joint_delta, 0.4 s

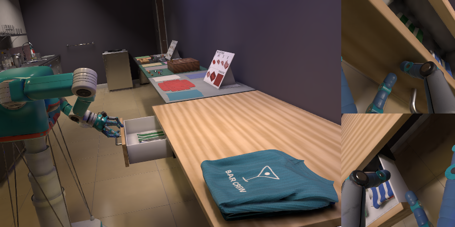R joints 93 39 -115 133 -164 90 133, 443 -143 872, 84 2 -55, -55 0 -84, 34, tips 0 -23 123, 93 0 111, 0 24 123, -95 0 110. L joints 2 53 -49 115 -40 -49 -88, 421 313 727, 92 -1 -40, 40 1 92, 12, tips 0 13 123, 96 0 108, 0 -12 123, -96 0 109. Torso joints 408. Base. Camera 500 -1601 1357, 13 95 -29, 98 -17 -11

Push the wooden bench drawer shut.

R500500500500500499500501t500500500i504500496m500500500r498500498 L528482505460501517506504t500504501i500500500m500500500r500500500 B500500500
